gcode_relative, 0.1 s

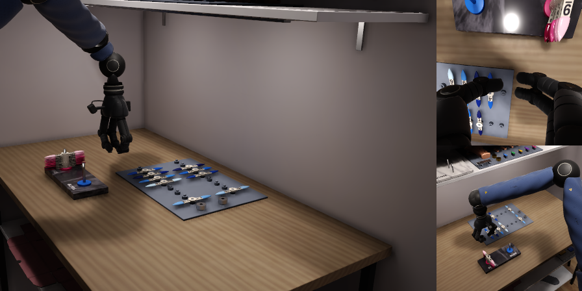R 697 -615 73, -6 -7 -100, 60 79 -9, 20, tips 0 -22 158, 15 21 160, -15 21 160. Base. Camera -592 -1293 534, 92 26 -29, 28 -96 3

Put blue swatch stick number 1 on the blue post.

G91 G1 X10.7 Y-20.8 Z-7.6 A0.0 B0.0 C0.0 S20.6
